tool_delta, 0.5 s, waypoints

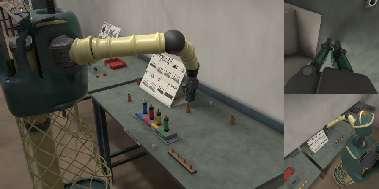R 266 896 1797, -4 100 8, 49 9 -87, 12. Base. Camera 957, -2 43 90, 100 5 0

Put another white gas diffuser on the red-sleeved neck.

R471527423500500500495 B500500500
